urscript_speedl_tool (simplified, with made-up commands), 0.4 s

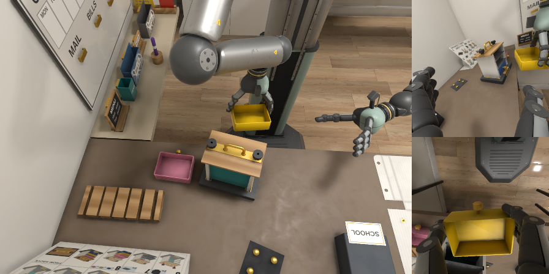R 132 764 571, -6 98 -17, 99 7 7, 123, tips 0 -75 145, 23 48 149, 0 66 146, -23 66 146. L 370 689 414, -93 12 -35, -27 44 85, 126, tips 0 88 138, 23 -86 139, 0 -86 139, -23 -86 140. Base. Camera 1661, -3 86 51, 100 3 0

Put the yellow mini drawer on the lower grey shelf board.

right: speedl(in_tool([-0.034, -0.027, 0.053, -0.01, -0.03, 0.61]), a=5)
right: rq_move(37)
right: set_thumb([0.000, -0.003, 0.000])
right: set_index([0.000, 0.000, 0.000])
right: set_middle([0.000, 0.000, 0.000])
right: set_ring([0.000, -0.002, 0.000])
left: speedl(in_tool([0.000, 0.000, 0.000, 0.00, 0.00, 0.00]), a=5)
left: rq_move(0)
left: set_thumb([0.000, 0.000, 0.000])
left: set_index([0.000, 0.000, 0.000])
left: set_middle([0.000, 0.000, 0.000])
left: set_ring([0.000, 0.000, 0.000])
set_base([0.000, 0.000, 0.000])
